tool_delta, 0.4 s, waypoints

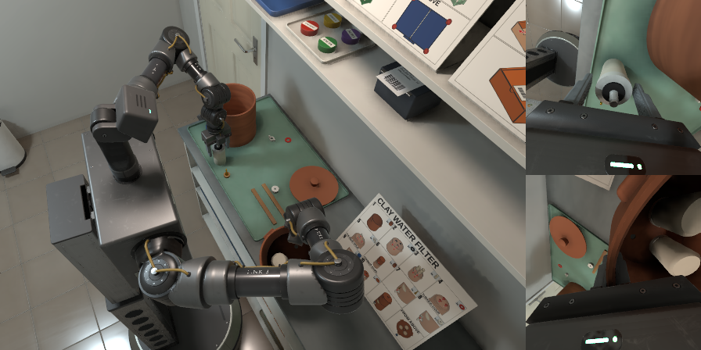R 132 1125 589, 11 92 37, -28 38 -88, 8. L -172 1226 1011, 0 100 0, 83 0 55, 72. Base. Camera 1317, 1 81 58, 100 -1 0

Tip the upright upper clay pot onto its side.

R473517476514485470492 L501499500 B500500500
